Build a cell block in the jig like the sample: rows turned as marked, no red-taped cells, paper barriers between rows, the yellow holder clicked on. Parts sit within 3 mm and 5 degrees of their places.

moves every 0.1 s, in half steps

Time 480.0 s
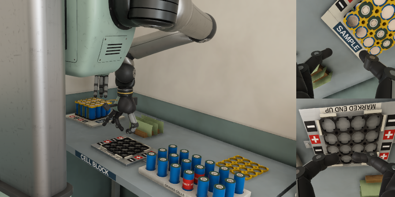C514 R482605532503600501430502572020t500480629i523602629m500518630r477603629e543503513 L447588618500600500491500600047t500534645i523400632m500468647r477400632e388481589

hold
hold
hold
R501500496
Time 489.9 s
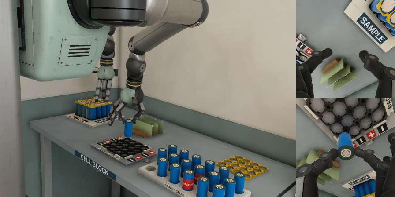C514 R484598549492598516403496476025t500478644i523578645m500521646r477578645e529491486 L454588599500600500506500600047t500534645i523400632m500468647r477400632e392481579

hold
hold
hold
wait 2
R501496496
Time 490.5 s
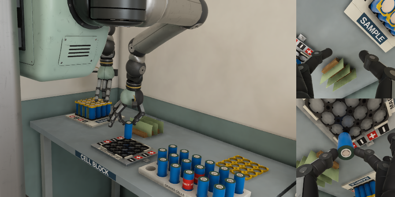C514 R485600549492598516403496476025t500478644i523578645m500521646r477578645e529491486 L454588599500600500506500600047t500534645i523400632m500468647r477400632e392481579

hold
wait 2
R499502502
R500506507502500501500
R499506509
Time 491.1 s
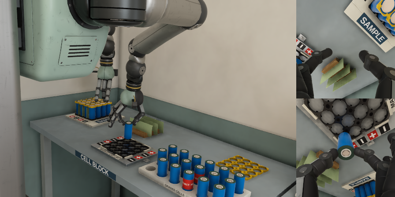C514 R485600550492598516403496476025t500478644i523578645m500521646r477578645e529492486 L454588599500600500506500600047t500534645i523400632m500468647r477400632e392481579

R496506509502500501500
R497506508
R498506503
R500506500
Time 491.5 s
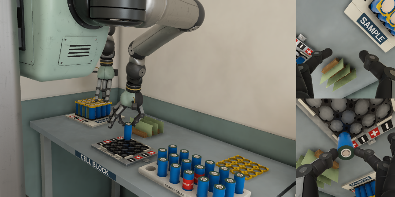C514 R484602553492598517403496476025t500478644i523578645m500521646r477578645e527494487 L454588599500600500506500600047t500534645i523400632m500468647r477400632e392481579

R501504498
R502502494
hold
R501498496496500499500
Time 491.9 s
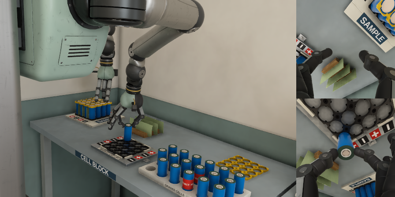C514 R484603553492598517403496476025t500478644i523578645m500521646r477578645e527495487 L454588599500600500506500600047t500534645i523400632m500468647r477400632e392481579

R501498503488500500500
R498502511481498497500
R497504515479498496500
R497500508485500497500
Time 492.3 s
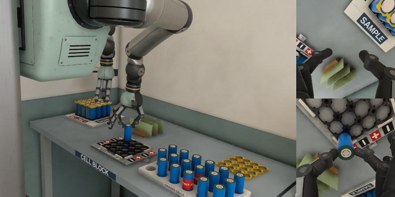C514 R484604555493600504403494476025t500478644i523578645m500521646r477578645e517496492 L454588599500600500506500600047t500534645i523400632m500468647r477400632e392481579

hold
hold
R503498495
hold
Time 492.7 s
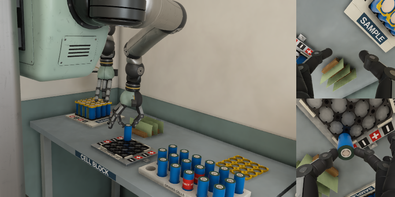C514 R484604555493600502403494477025t500478644i523578645m500521646r477578645e515496493 L454588599500600500506500600047t500534645i523400632m500468647r477400632e392481579

hold
Rt500518493m500472487
R498498496t500505499m500491498
R498496496t500499500m500500501
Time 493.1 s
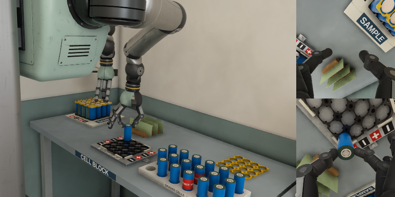C514 R484604555494600502403494477026t500478644i523578645m500522646r477578645e515496493 L454588599500600500506500600047t500534645i523400632m500468647r477400632e392481579

Rm500501500
R499492494t500499499
R499482494m500500499
R502460494t500497499m500502499
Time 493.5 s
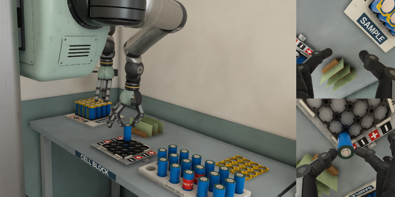C514 R483603555494600502403494477029t500476644i523578645m500523647r477578645e515495493 L454588599500600500506500600047t500534645i523400632m500468647r477400632e392481579

R506444487500502500500t500493501i500509495m500506500r500509495
R523448460500506500500t500492501i500515491m500508500r500517491
R541462429500510500500t500493501i500517490e574462460
R552480412498512499500i500516489r500512492e581472452
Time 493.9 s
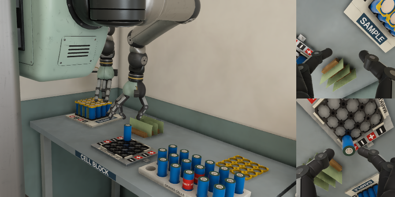C514 R488593547494600502402495481043t500470645i523590638m500530646r477592637e527487487 L454588599500600500506500600047t500534645i523400632m500468647r477400632e392482579

R555494407497514501500i500511492r500509493
R554500406497514501500r500507494
R555504404497514498500i500504497r500505495
R555502407497516498500
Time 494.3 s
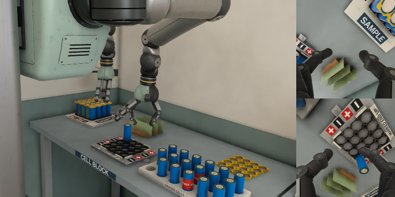C514 R501592527495600502400495491046t500468645i523602630m500532646r477600631e544485474 L454588599500600500506500600047t500534645i523400632m500468647r477400632e392481579

R557502406497516498500r500502498e558494433
R555502404498512499500e554494428
R553506411498510499500e550500427
R541524429e536508445
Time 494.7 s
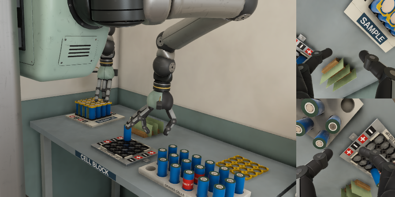C514 R513593507496600501400496502046t500468645i523603629m500532646r477603629e557484457 L454588599500600500506500600047t500534645i523400632m500468647r477400632e392481579

R528540449
R516544472498502499500
R508540488
R501522496500500500500
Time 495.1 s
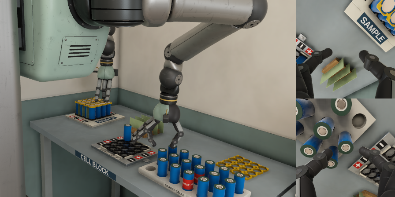C514 R517602500497600500400497503046t500467645i523603629m500532646r477603629e559489453 L454588599500600500506500600047t500534645i523400632m500468647r477400632e392481579

hold
hold
R498506499t500502500m500499500
R497516501t500505500m500495500
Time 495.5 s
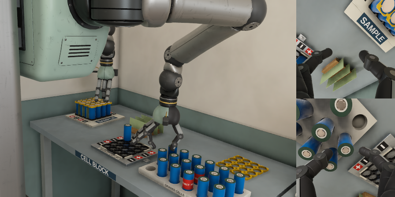C514 R517603500497600500400497503046t500468645i523603629m500532646r477603629e559490453 L454588599500600500506500600047t500534645i523400632m500468647r477400632e392481579

R498514499
R499508497t500505500m500495500
Rt500505500m500495500
Rt500505500m500496500
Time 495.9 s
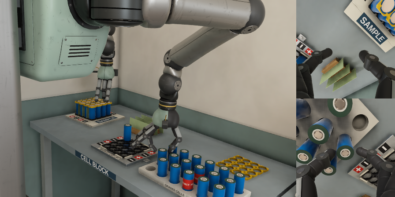C514 R517606500496600500400496503035t500473645i523603629m500526646r477603629e559492453 L454588599500600500506500600047t500534645i523400632m500468647r477400632e392481579

Rt500505500m500496500
Rt500505500m500496500
Rt500500499m500499500
Rt500509497i500499501m500486496r500498502
Rt500519493i500496504m500472488r500496504
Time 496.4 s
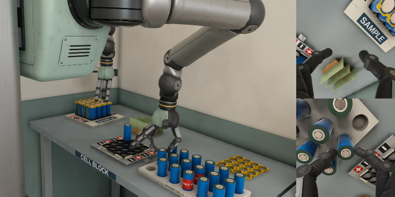C514 R517606500496600500400496503028t500476645i523602629m500523646r477602629e559492453 L454588599500600500506500600047t500534645i523400632m500468647r477400632e392481579

Rt500526489i500493506m500463481r500494505
Ri500493506r500494505
R499490497t500526489i500493505m500463481r500494505
R499468497i500493505r500494505
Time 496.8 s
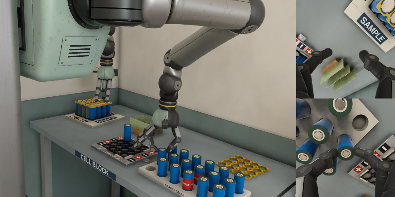C514 R517606500496600500400496503025t500478644i523596635m500521646r477597634e559492453 L454588599500600500506500600047t500534645i523400632m500468647r477400632e392481579

R499442497r500493505
R498416499i500493504r500493505e506442487
R495402504500498500500e502436489
R484416525504494501500i500494503r500496502e492450505
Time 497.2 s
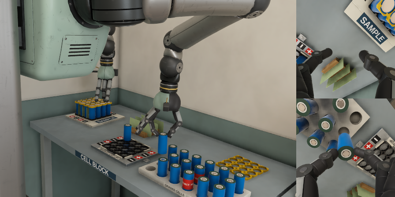C514 R517589501497600501400497502025t500478644i523587641m500521646r477589640e560481451 L454588599500600500506500600047t500534645i523400632m500468647r477400632e392481579

R468438549506490502500i500494503r500499501e479464529
R454464570509486501500i500494503r500499500
R446488584511484502500i500494503r500498501
R443500587512484503500
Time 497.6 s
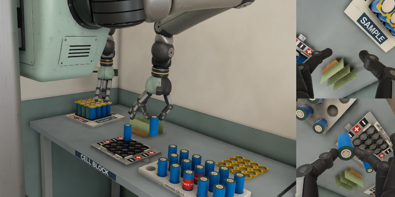C514 R507581515495600506400496492025t500478644i523580644m500521646r477586641e554477460 L454588599500600500506500600047t500534645i523400632m500468647r477400632e392481579

R443500587513484502500r500497502
R446500584513484502500e451508561
R447504582512486500500e451508557
R454526570509490501500e451530554
